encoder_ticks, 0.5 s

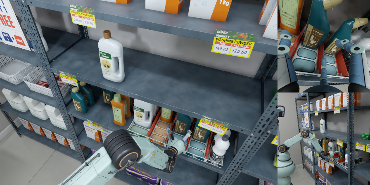R joints 35 51 97 -34 -51 108, 659 -338 117, 96 -14 -26, -15 -99 0, 105, tips 0 -95 140, 37 21 146, -37 21 147. Torso joints 313. Base. Camera -39 -377 1071, 66 30 -69, 41 -91 0
2442,2624,3151,1665,1462,3280,105,0,-95,140,37,21,146,-37,21,147,313,0,0,2048

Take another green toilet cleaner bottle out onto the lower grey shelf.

2441,2624,3151,1666,1462,3279,107,0,-102,136,35,21,146,-36,21,146,313,0,0,2048
